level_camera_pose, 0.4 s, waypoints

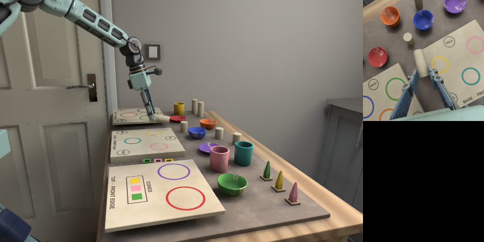R -115 275 951, 28 96 0, -1 1 -100, 30. Base. Camera 366, 1 30 95, 100 -2 0
R471569488528596500499501400030 B500500500

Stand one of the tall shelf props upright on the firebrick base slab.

R467561468486599503483500402000
